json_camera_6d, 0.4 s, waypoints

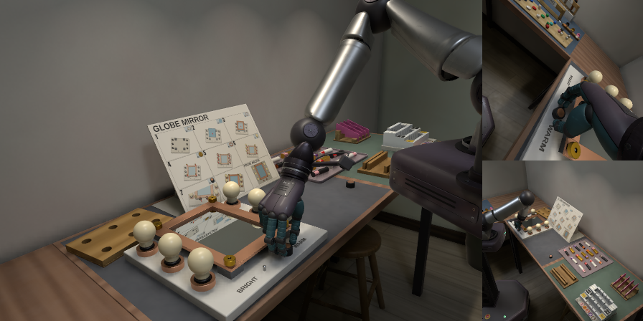R 95 175 717, 5 95 30, -64 27 -72, 33, tips 15 23 124, 23 71 125, 6 71 125, -10 40 66, -22 39 59. Base. Camera 436, -6 -95 -31
{"arm": {"position": [0.095, 0.175, 0.717], "rotation": [0.770, 0.155, -0.619, -0.636, 0.267, -0.724], "gripper": 0.033, "thumb": [0.015, 0.023, 0.124], "index": [0.023, 0.071, 0.125], "middle": [0.006, 0.071, 0.125], "ring": [-0.010, 0.040, 0.066], "little": [-0.022, 0.039, 0.059]}, "base": [0.000, 0.000, 0.000]}

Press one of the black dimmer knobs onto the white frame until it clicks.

{"arm": {"position": [0.095, 0.180, 0.720], "rotation": [0.769, 0.155, -0.620, -0.636, 0.268, -0.723], "gripper": 0.030, "thumb": [0.015, 0.026, 0.124], "index": [0.023, 0.068, 0.125], "middle": [0.006, 0.068, 0.125], "ring": [-0.010, 0.040, 0.066], "little": [-0.021, 0.039, 0.060]}, "base": [0.000, 0.000, 0.000]}
